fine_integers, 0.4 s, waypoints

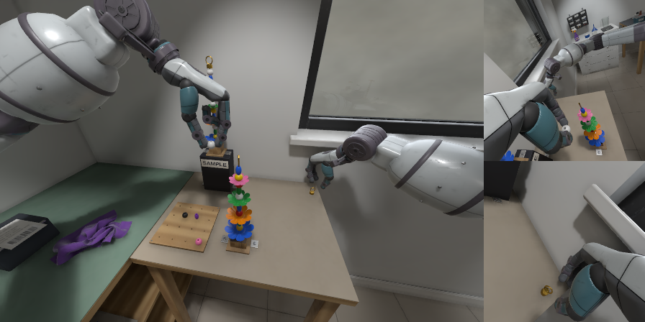R 852 -208 861, 7 -12 -99, 86 50 0, 32, tips 21 32 153, 34 84 154, 9 84 154. L 598 147 1124, -12 -4 -99, -40 92 1, 3, tips 22 -42 153, 24 -74 154, 9 -56 78. Base. Head 10 30. Camera 263 15 1269, 85 15 -50, 17 -99 0
85189,-20787,86056,15031,26181,-974,3162,2146,3213,15294,3359,8418,15445,871,8411,15434,59756,14723,112378,6126,-29512,279,304,2156,-4177,15313,2390,-7424,15449,911,-5618,7832,0,0,0,1713,5215

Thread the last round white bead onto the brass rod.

85184,-20794,86059,15029,26180,-960,3137,2150,3213,15305,3358,8466,15458,870,8456,15433,57211,8053,114040,5857,-29578,254,0,2235,-5392,14978,2584,-6236,15058,910,-5552,7889,3,-7,0,1712,5221
